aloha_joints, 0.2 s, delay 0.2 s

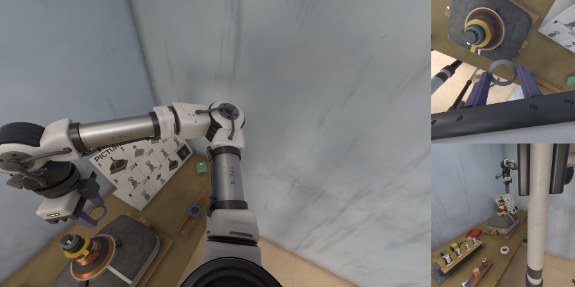R joints -7 104 -73 122 -69 96 17, 364 361 333, 1 0 -100, 91 42 1, 47. Torso joints 667. Base. Head 13 41. Camera 252 19 727, 73 17 -66, 23 -97 0
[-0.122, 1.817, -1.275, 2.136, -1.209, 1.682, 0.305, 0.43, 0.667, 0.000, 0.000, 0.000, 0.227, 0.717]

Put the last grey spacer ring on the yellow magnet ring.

[-0.315, 1.839, -1.329, 2.069, -1.229, 1.643, 0.421, 0.35, 0.667, 0.000, 0.000, 0.000, 0.229, 0.717]
